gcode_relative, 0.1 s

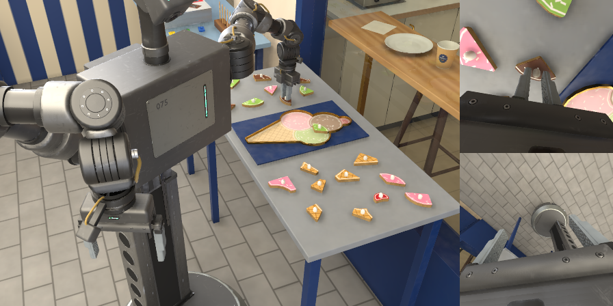R 410 -379 1285, 0 0 -100, -77 -64 0, 110. L -128 769 880, 0 0 -100, 98 -19 0, 20. Base. Camera 957 -664 1945, -56 56 -61, 72 69 -3

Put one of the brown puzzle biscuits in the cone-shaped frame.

G4 P0
